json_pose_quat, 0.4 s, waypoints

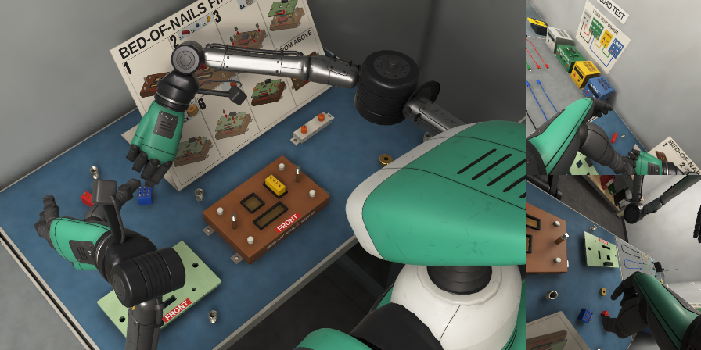R 606 53 108, 34 23 -91, -60 80 -3, 19, tips 15 23 125, 15 71 125, 6 44 75, -10 40 66, -21 39 59. L 469 241 353, 63 -67 -40, -64 -74 23, 96, tips 15 12 123, 21 -106 124, 4 -106 125, -13 -107 122, -28 -104 102. Camera -102 498 1156, 42 -43 -80, -73 -68 -1
{"right": {"position": [0.606, 0.053, 0.108], "rotation": [0.203, -0.313, 0.926, 0.055], "gripper": 0.019, "thumb": [0.015, 0.023, 0.125], "index": [0.015, 0.071, 0.125], "middle": [0.006, 0.044, 0.075], "ring": [-0.010, 0.040, 0.066], "little": [-0.021, 0.039, 0.059]}, "left": {"position": [0.469, 0.241, 0.353], "rotation": [0.277, 0.804, -0.235, 0.470], "gripper": 0.096, "thumb": [0.015, 0.012, 0.123], "index": [0.021, -0.106, 0.124], "middle": [0.004, -0.106, 0.125], "ring": [-0.013, -0.107, 0.122], "little": [-0.028, -0.104, 0.102]}}

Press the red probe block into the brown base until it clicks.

{"right": {"position": [0.677, 0.127, 0.085], "rotation": [0.280, -0.115, 0.952, 0.050], "gripper": 0.020, "index": [0.014, 0.071, 0.125], "middle": [0.006, 0.044, 0.074]}, "left": {"position": [0.467, 0.246, 0.358], "rotation": [0.277, 0.804, -0.235, 0.471]}}
